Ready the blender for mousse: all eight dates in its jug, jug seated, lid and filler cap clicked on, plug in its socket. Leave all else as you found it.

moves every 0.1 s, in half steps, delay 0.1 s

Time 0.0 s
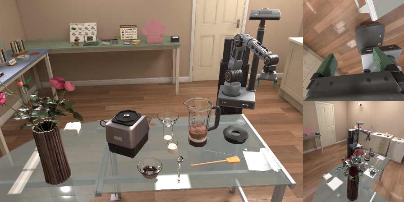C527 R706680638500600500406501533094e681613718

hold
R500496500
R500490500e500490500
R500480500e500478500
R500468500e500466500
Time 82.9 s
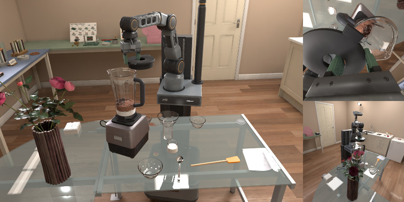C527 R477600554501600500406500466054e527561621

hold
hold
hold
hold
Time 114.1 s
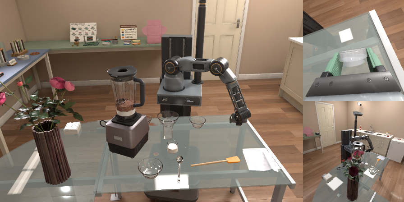C527 R650729607509569572599501487064e606625597

hold
hold
hold
hold
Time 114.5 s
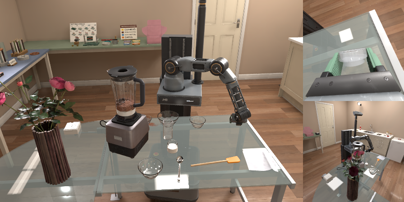C527 R650729607509569572599501487064e606625597

hold
R500500500500500500516
hold
hold
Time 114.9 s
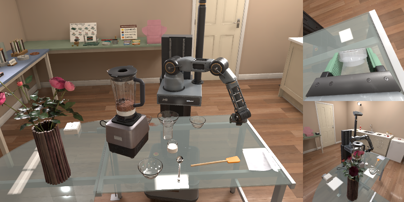C527 R650729607509569572599501487064e606625597

hold
hold
hold
hold
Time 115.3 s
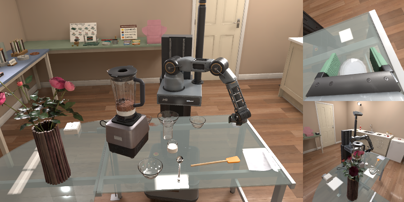C527 R650730607509569572599501487080e606625597

hold
hold
R498494500500500500504
R498486500
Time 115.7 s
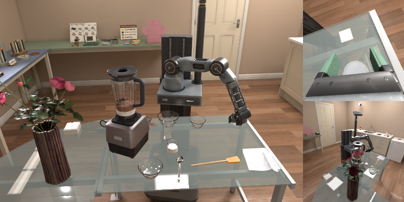C527 R650729608509569572599501487080e606625597

R499480496496502501500
R499478494490502502500
R498478490481504505500
R498482486475504506500
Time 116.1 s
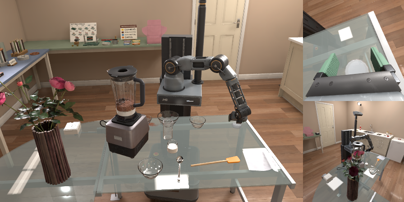C527 R649725607509572569599501486084e605620598

R497488482469506507500
R497494480465506507500
R497496480463506508500
R497496480463506508500
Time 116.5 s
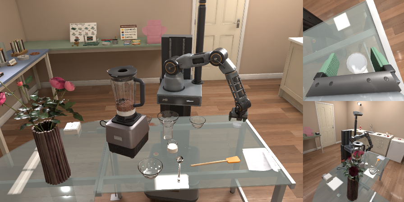C527 R649723603508586550598502481084e605611601

R497496480465506507500
R499496480463506508500
R497494478463506510500
R497494480465506507500
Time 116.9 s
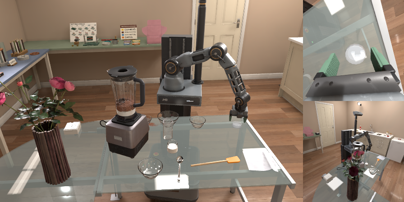C527 R649722599505597525597502476084e605604607

R497494482469506507500
R498494484473506506500
R498496488479504505500
R499498492486502502500
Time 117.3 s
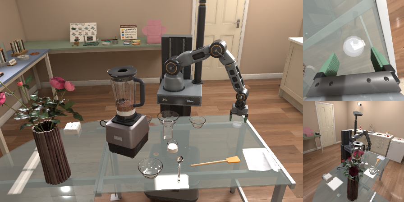C527 R648721595500600504596501471084e605601611

hold
R500498500
hold
hold
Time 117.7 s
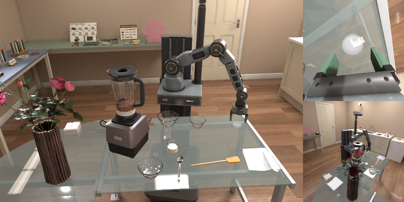C527 R648721594500600500596500471084e606600613

hold
hold
hold
R498500500
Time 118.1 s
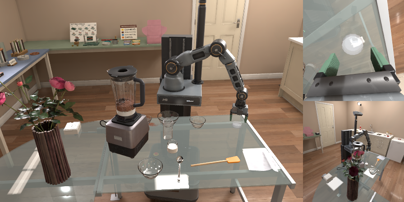C527 R648721594500600500596500471084e606600613

hold
hold
hold
hold
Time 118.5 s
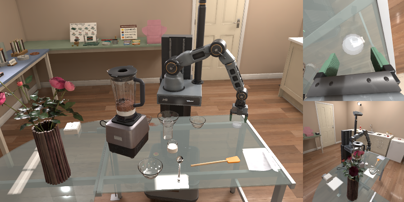C527 R648721595500600500596500471084e605600613

hold
hold
hold
hold
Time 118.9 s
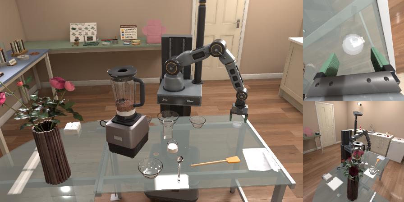C527 R648721595500600500596500471084e605600613

hold
hold
hold
hold
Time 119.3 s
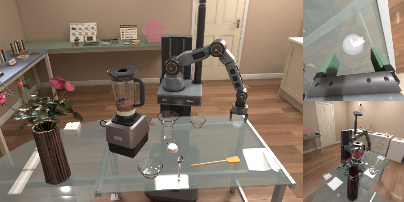C527 R648721595500600500596500471084e605600613

hold
hold
R500508502
R501516504
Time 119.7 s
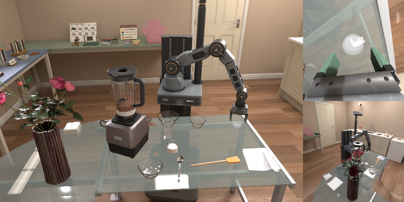C527 R648721595500600500596500471084e606600613

R503528508
R503534510
R503536508
R501532504
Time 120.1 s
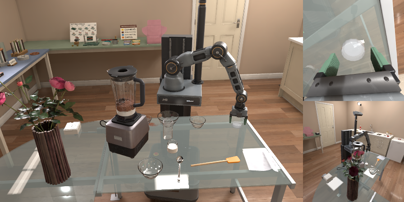C527 R648727596500600500596500471084e608604613

R500522502
R500514500
R500506500
hold
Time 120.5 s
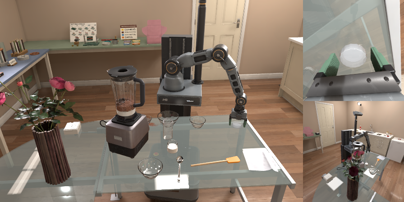C527 R648732597500600500596500471084e609608612

hold
hold
hold
R500500500500500500460
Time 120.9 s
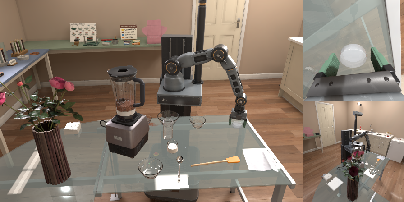C527 R648732597500600500596500471084e609608612

R500500500500500500460
R500500500500500500460
R500500500500500500460
R500500500500500500460
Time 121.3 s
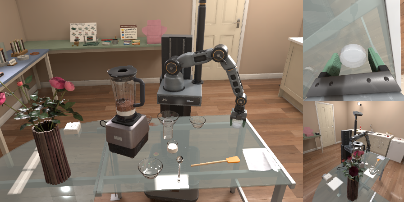C527 R649732597500600500596500471067e609608612

R498500500500500500490
R498500500500500500490
R500500500500500500490
R500500500500500500490
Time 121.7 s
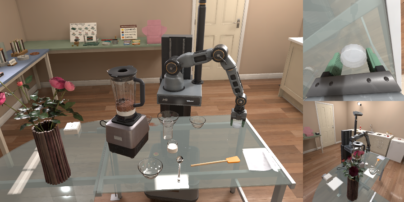C527 R648732597500600500596500471063e609608612

hold
hold
hold
hold
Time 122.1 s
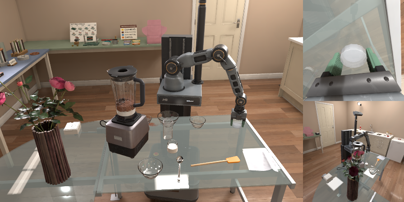C527 R648732597500600500596500471063e609608612

hold
hold
hold
R500490500
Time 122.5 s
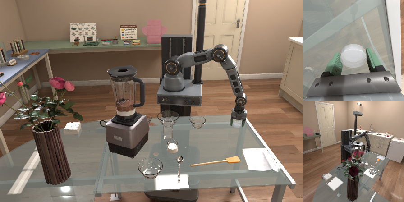C527 R648732597500600500596500471063e609608612

R498480498
R490462498500504500500
R475450496500510500500
R460440492500516500500
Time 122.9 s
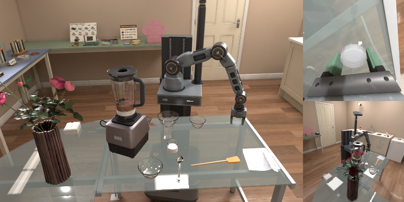C527 R647726596500600500595500469063e608605613

R444438490500522500500
R431434486500528502500
R421430484500532502500
R416428482500534502500
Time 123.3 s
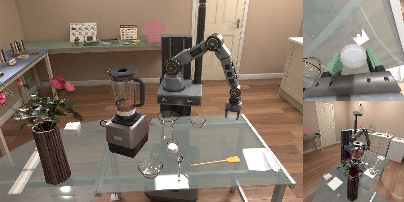C527 R635713594500600500588500453063e599591612

R414426483500536500500
R414426483500536500500
R414426483500536502500
R414426481500536502500
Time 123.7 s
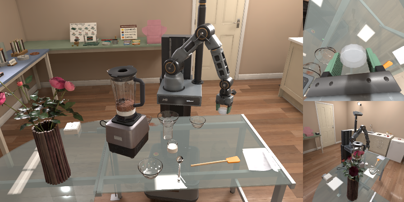C527 R617698590500600500574500432063e584576613

R416426481500536502500
R420430480500534502500
R424432481500532502500
R422432480500532500500
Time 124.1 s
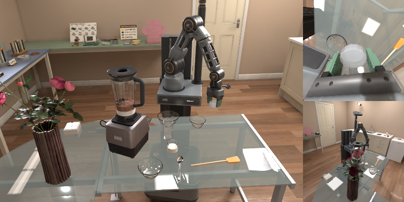C527 R600683586500600500555500416063e566564618

R418428478500536500500
R416426479500536502500
R414424479500536502500
R413426477500536502500
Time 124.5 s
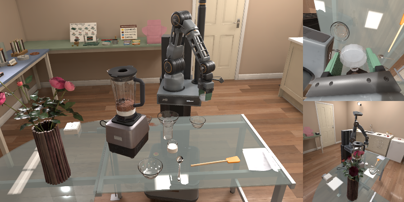C527 R580666581500600500529500404063e546557633

R415428477500536502500
R415428477500536502500
R415428477500536502500
R417432476500534502500
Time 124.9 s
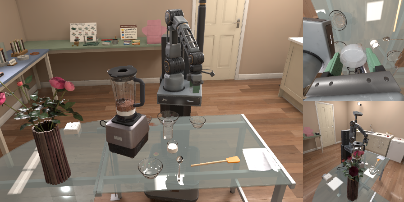C527 R563651577500600500503500400063e540557645

R419434476500532502500
R417434476500532502500
R415432477500534502500
R411430473500536500500
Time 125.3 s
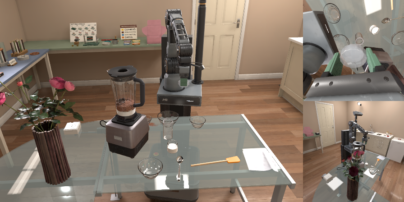C527 R548639573500600501483501401063e540558651

R411430473500536500500
R409432474500536502500
R407434474500536502500
R409438472500534502500
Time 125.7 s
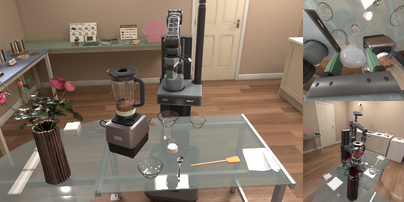C527 R529625568500600501458501409063e543557650

R411442473500534502500
R411442473500534502500
R407444472500534500500
R402446470500534500500
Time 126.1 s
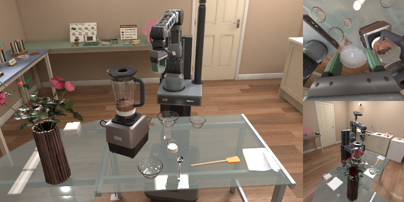C527 R511613563500600501437501422063e542557643

R405452472500534502500
R405454472500534502500
R402460470500534502500
R398468469500534500500
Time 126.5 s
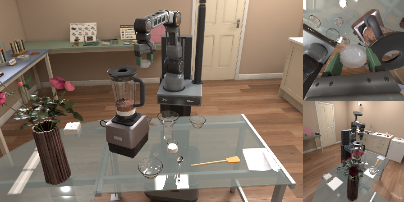C527 R491602557500600501420501440063e536558631

R400478471500534500500
R411490473498530500500
R423500475498526502500
R443510483500518502500
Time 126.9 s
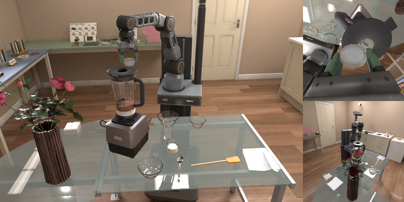C527 R471599552501600500409501459063e524562618

R460516488500512502500
R479516493500506500500
R493512497
hold
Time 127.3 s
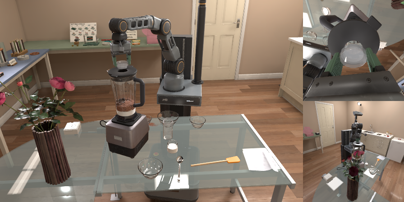C527 R464601549501600501406501466063e518566613

hold
hold
hold
hold
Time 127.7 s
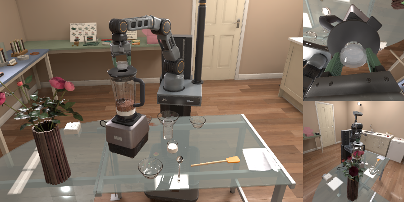C527 R464602549500600501406501466063e518566613

hold
hold
hold
hold
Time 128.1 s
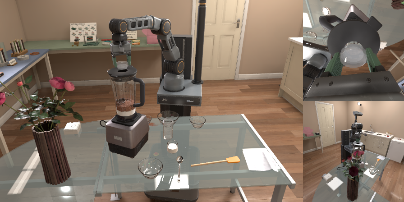C527 R464602549500600501406501466063e518566613

hold
hold
hold
hold
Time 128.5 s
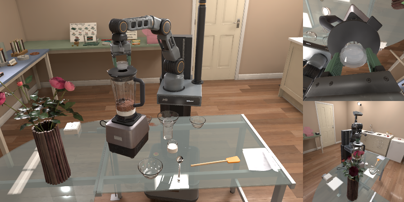C527 R464602549501600501406501466063e518566613

hold
hold
hold
hold
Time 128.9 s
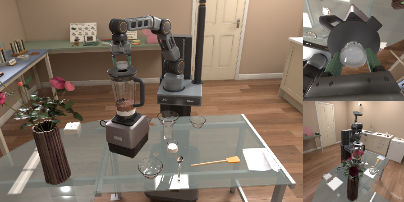C527 R464602549501600501406501466063e518566613

hold
R498510502
R498518502
R498516502
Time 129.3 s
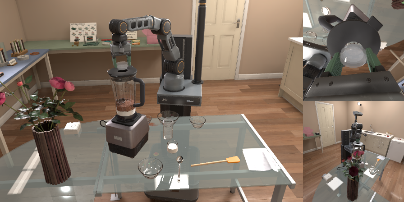C527 R464603550501600501406501466063e518566613

hold
hold
hold
hold
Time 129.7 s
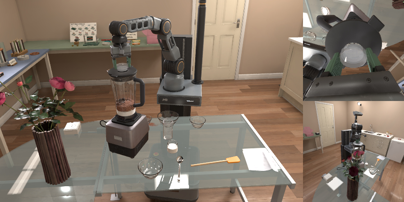C527 R464605550501600501406501466063e518565613

R500500500
R500506500
R500510500
R500510500
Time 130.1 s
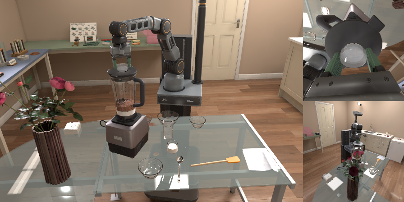C527 R464605550501600501406501466063e518565613

R500510500
R500512500
R500512500
R500510500
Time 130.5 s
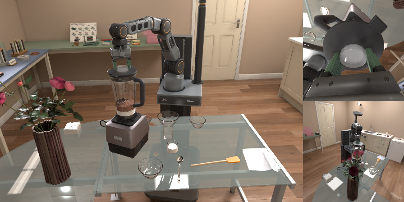C527 R464608550501600501406501466063e518565614

R500500500
hold
hold
hold
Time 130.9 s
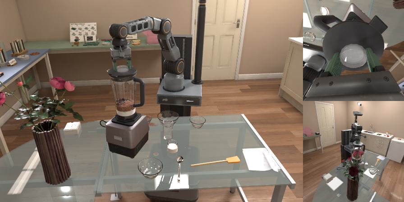C527 R464608550501600501406501466063e518565614

hold
hold
hold
hold
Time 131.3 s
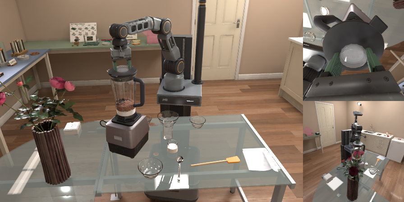C527 R464608550501600501406501466063e518565614

R500502500
R500504500
R500506500
R500510500
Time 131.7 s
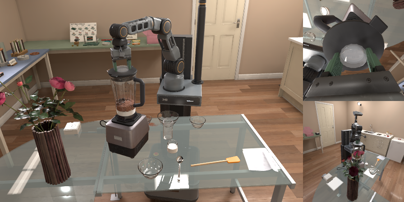C527 R464608550500600500406500466063e518565614

R500514500
R500516500
R500516500
R500518500
